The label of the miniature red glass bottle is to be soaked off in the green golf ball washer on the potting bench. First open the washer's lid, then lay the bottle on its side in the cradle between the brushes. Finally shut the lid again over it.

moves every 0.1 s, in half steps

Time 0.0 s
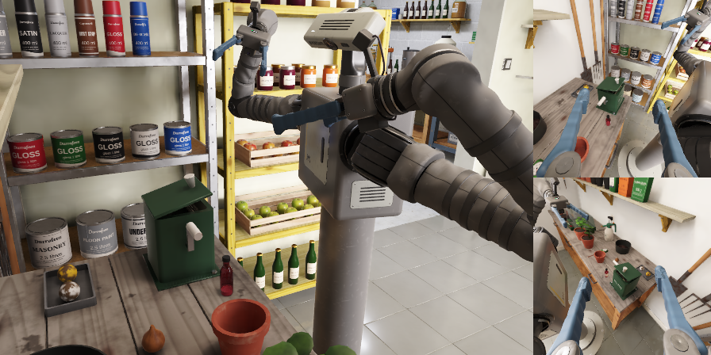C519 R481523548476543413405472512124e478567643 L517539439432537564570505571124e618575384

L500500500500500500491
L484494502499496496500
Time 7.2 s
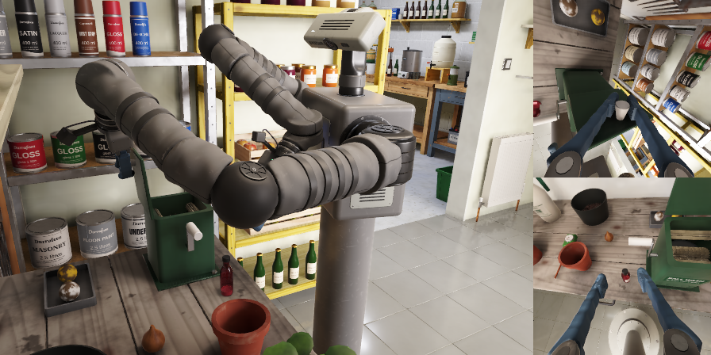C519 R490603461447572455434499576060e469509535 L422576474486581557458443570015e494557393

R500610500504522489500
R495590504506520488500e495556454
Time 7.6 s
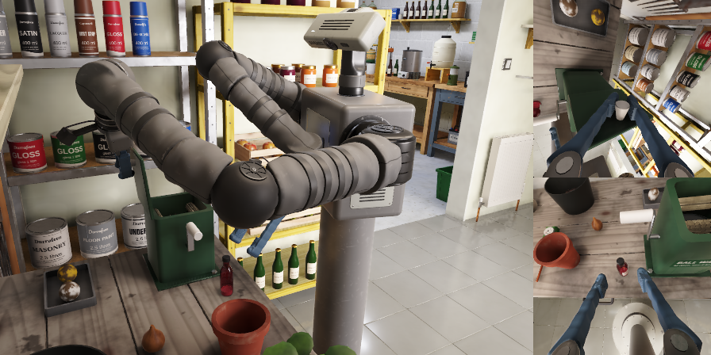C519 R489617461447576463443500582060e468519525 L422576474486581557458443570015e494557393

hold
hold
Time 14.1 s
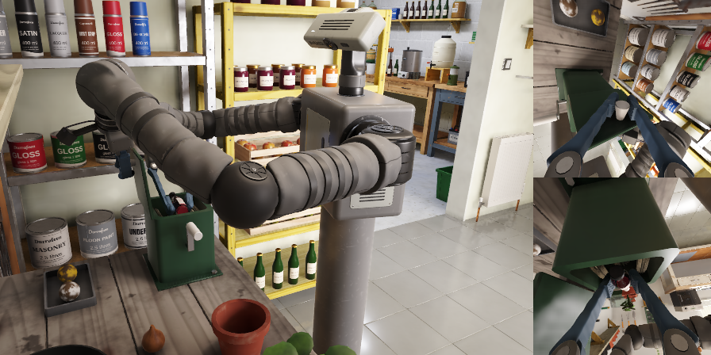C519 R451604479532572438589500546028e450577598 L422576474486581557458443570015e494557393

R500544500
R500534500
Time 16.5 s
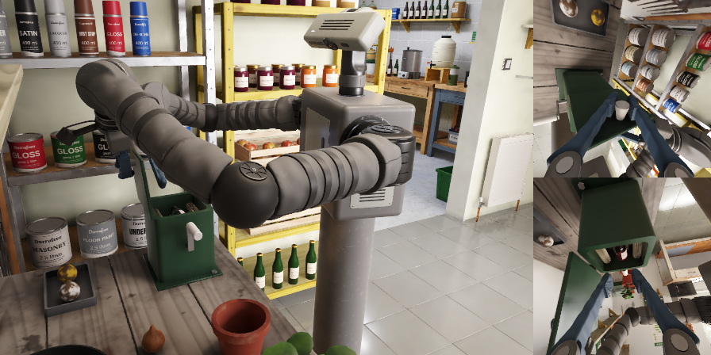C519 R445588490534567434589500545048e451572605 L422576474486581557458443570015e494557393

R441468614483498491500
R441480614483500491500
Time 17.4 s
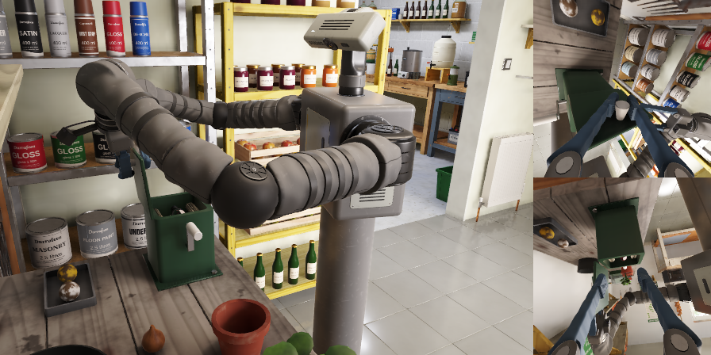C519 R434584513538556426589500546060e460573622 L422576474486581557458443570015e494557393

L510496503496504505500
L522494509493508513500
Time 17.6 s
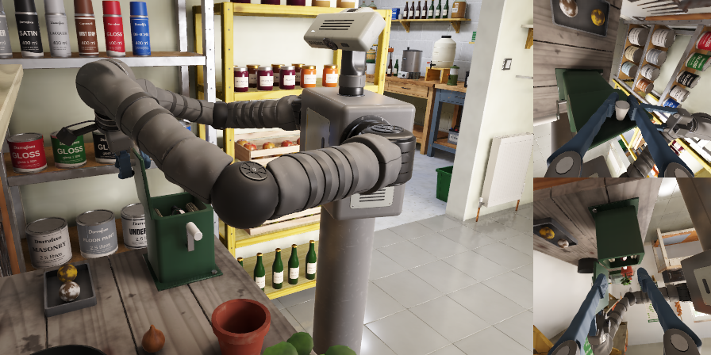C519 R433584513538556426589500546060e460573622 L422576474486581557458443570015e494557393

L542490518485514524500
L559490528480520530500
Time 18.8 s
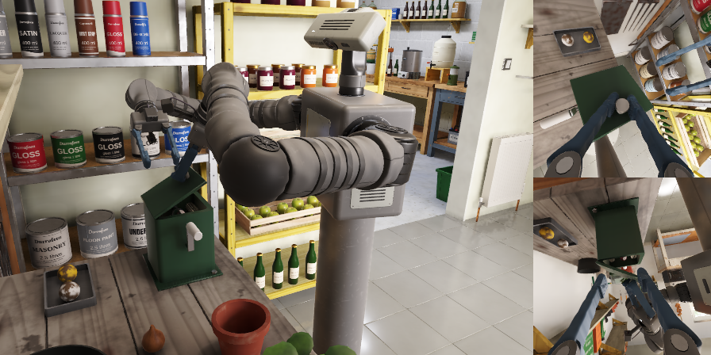C519 R434584513538556426589500546060e460573622 L450585488451584525508476597015e497547391

L535564513465508520500
L527554509471506515500
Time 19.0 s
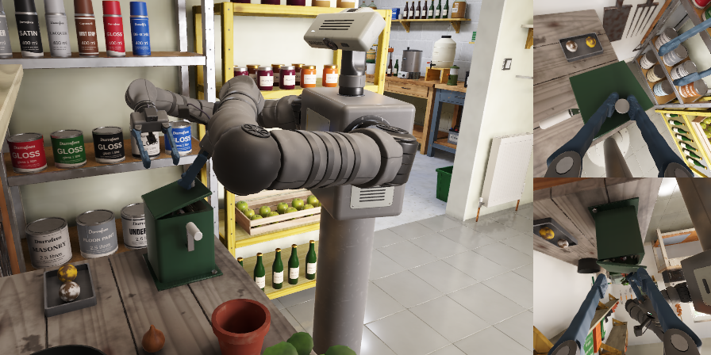C519 R434584513538556426589500546060e460573622 L453590489444581517511487599015e494544395

L519546505476504508500
L515542503484502505500
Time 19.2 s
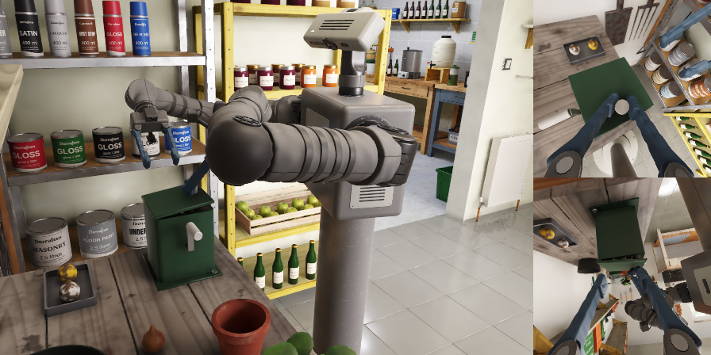C519 R433584513538556426589500546060e460573622 L454594490441580512513495599014e491542399

L511542501488500501500
L508544501
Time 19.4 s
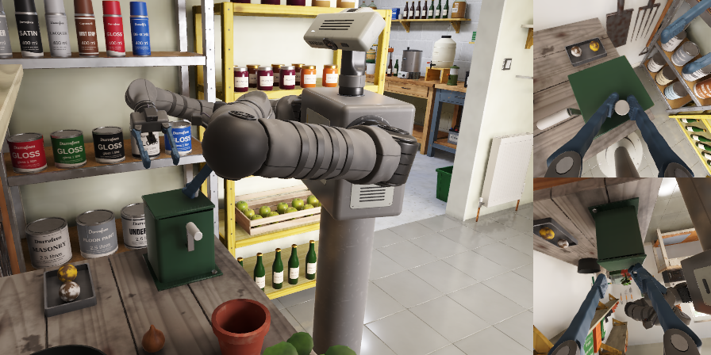C519 R434584513538556426589500546060e460573622 L454595490439578509513499599014e490541401

L506544501
hold
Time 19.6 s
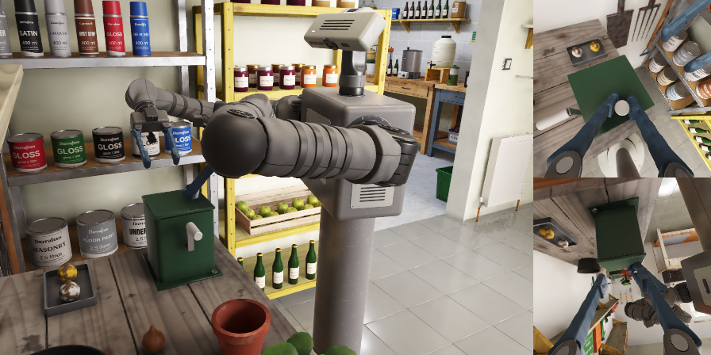C519 R434583513538556426589500546060e460573622 L454596490438578508513500599014e489540401

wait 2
L504522499
L503508500500500493536
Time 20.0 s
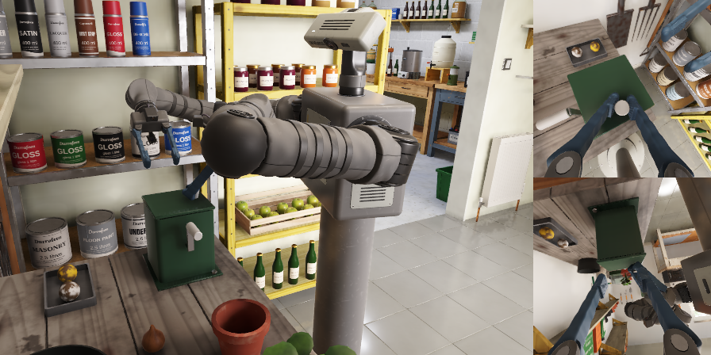C519 R434584513538556426589500546060e460573622 L454596490438578508513500599014e489540401

L500504500
L500502500
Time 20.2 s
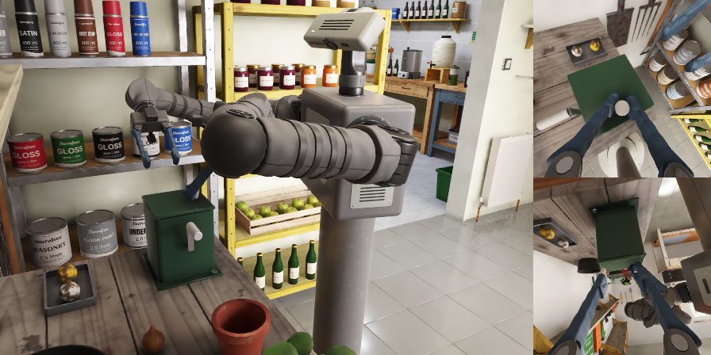C519 R434584513538556426589500546060e460573622 L454596490439579508513500599019e489540401

hold
L498502494
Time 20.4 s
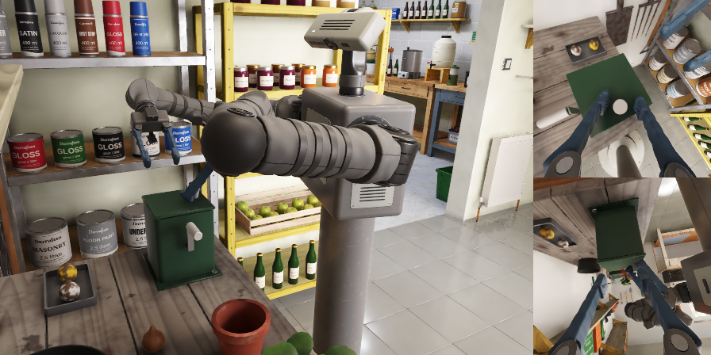C519 R434584513538556426589500546060e460573622 L455596490440580508513500599050e489540402

L504486495
L510464497
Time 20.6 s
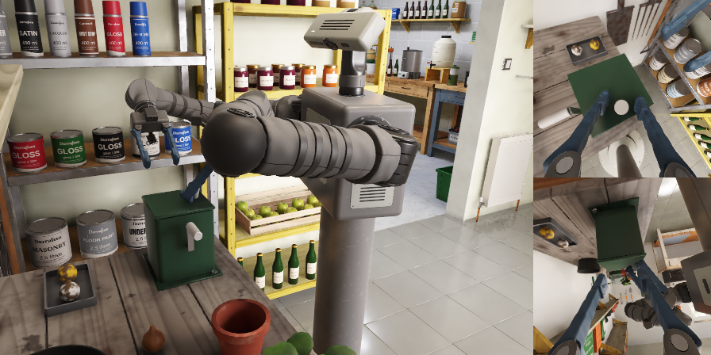C519 R434584513538556426589500546060e460573622 L455596490440580508513500599050e489540401

L520428497
L528402496
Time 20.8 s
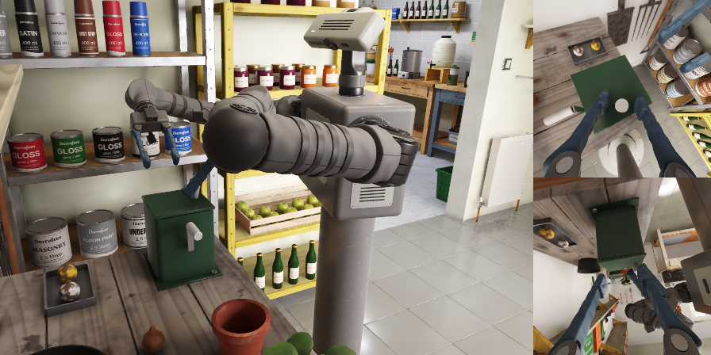C519 R434584513538556426589500546060e460573622 L456591490440580508513500599050e490537401

L533388497
L535392496
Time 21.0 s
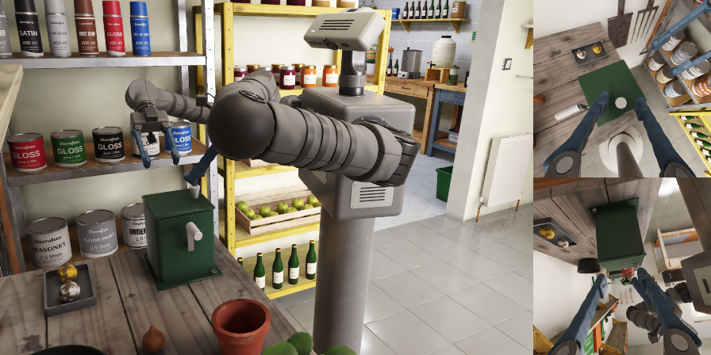C519 R434584513538556426589500546060e460573622 L459582489440580508513500599050e493532401

L524422499
L513458497
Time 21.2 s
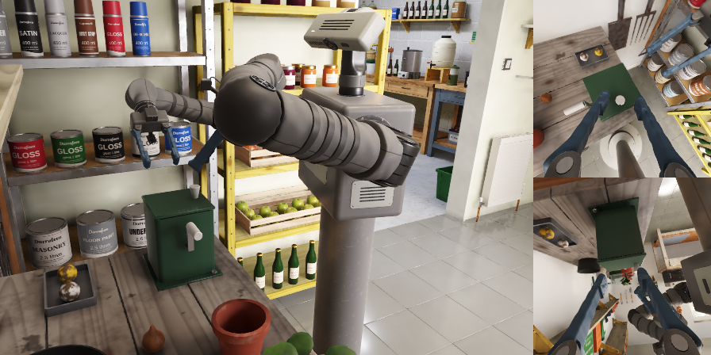C519 R434584513538556426589500546060e460573622 L462574489440580508513500599050e495527401

hold
hold
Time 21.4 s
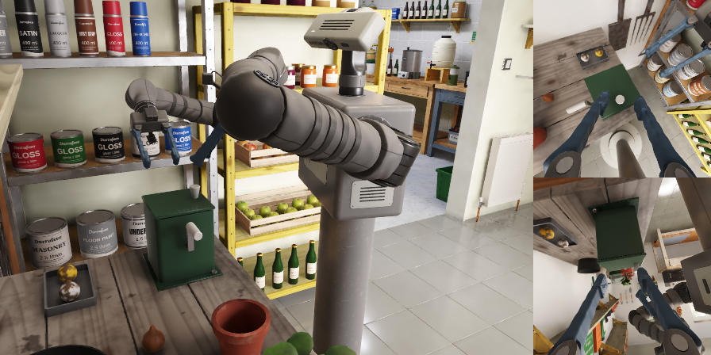C519 R434584513538556426589500546060e460573622 L462573489440580508513500599050e495526401

hold
hold
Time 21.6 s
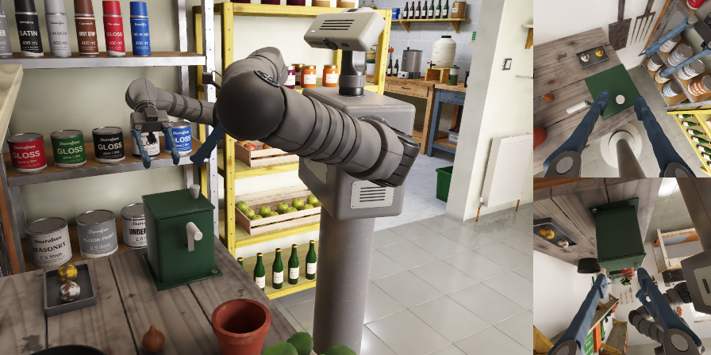C519 R434584513538556426589500546060e460573622 L462573489440580508513500599050e495526400

hold
hold
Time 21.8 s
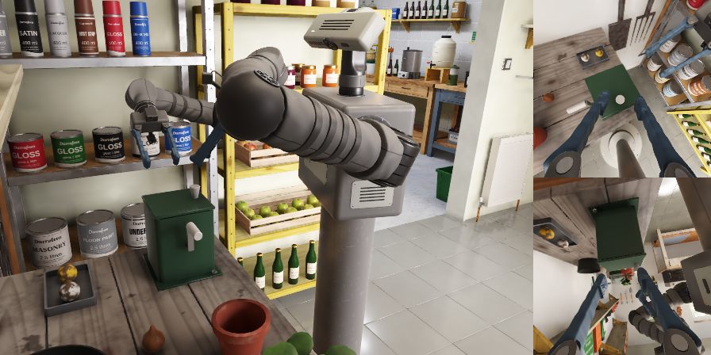C519 R434584513538556426589500546060e460573622 L462573489440580508513500599050e495526400

hold
hold
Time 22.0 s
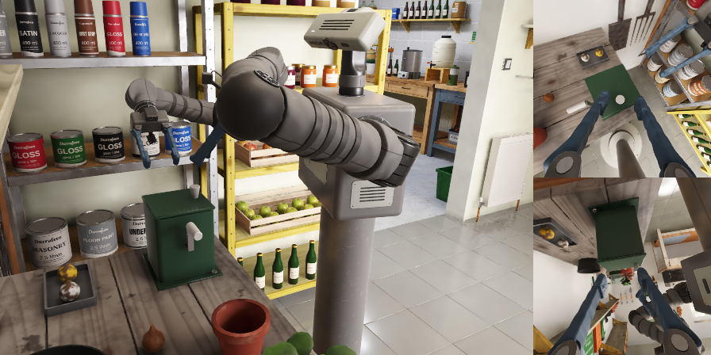C519 R434584513538556426589500546060e460573622 L462573489440580508513500599050e495526400

hold
hold
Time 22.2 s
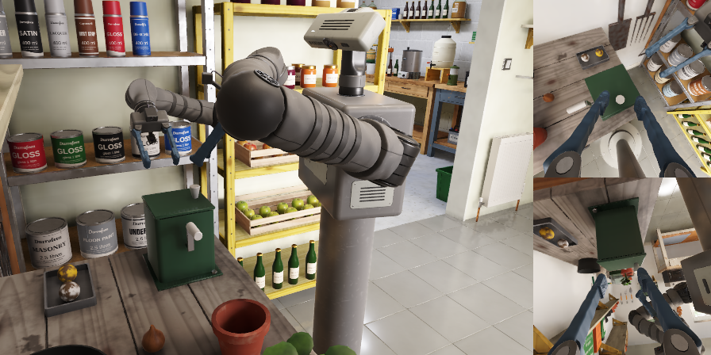C519 R434584513538556426589500546060e460573622 L462573489440580508513500599050e495526400

done
